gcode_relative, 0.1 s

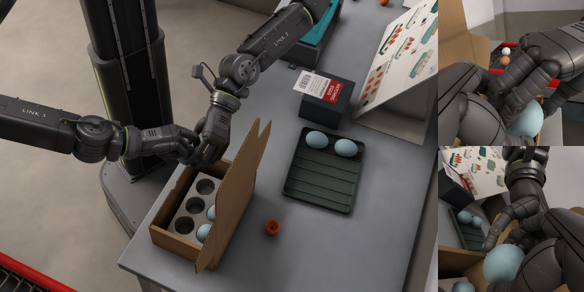R 428 -130 173, 34 41 -85, 18 85 49, 41, tips 13 12 105, 20 66 106, 5 65 106, -8 34 55, -18 33 50. L 432 -122 174, -16 -64 -75, -88 44 -18, 38, tips 13 -13 104, 18 -65 105, 3 -64 105, -10 -58 102, -23 -59 92. Base. Camera 922 -400 989, -47 34 -82, 58 81 0

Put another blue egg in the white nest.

T1 G91 G1 X0.0 Y0.0 Z0.0 A0.0 B0.0 C0.0 S36.5
T1 M100 (thumb) 0.1 2.8 -0.5
T1 M100 (middle) 0.0 -1.7 -1.4
T1 M100 (ring) 0.0 0.0 -1.1
T2 G91 G1 X0.0 Y0.0 Z0.0 A0.0 B0.0 C0.0 S23.1
